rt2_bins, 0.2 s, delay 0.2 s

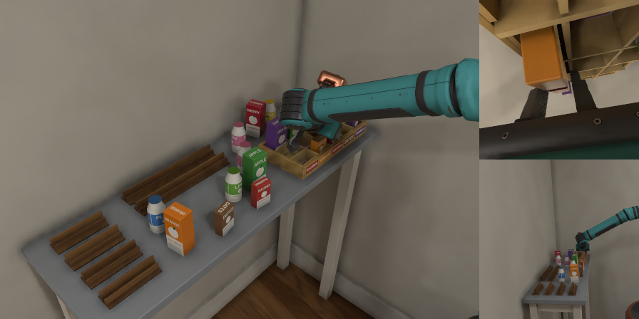R 648 -11 67, 23 -74 -64, 95 31 -1, 32. Camera -95 701 685, 71 -40 -58, -49 -87 0

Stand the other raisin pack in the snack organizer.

0 121 147 151 143 131 127 182
